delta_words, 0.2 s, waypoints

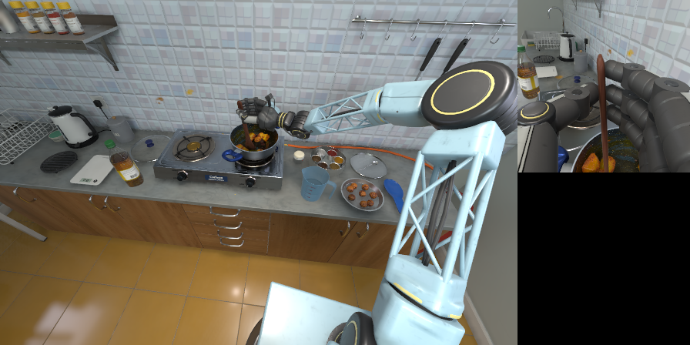R -70 467 791, -86 7 50, 50 -4 87, 1, tips 0 -15 175, 30 7 177, 0 9 177, -30 12 178. Base. Head 16 48. Camera 846, 0 74 67, 100 0 0

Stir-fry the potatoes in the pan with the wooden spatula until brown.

R left 29 up 1 away 25 tipaway 0 close 1t500526487i500488494m500481490r500481491 B500500500
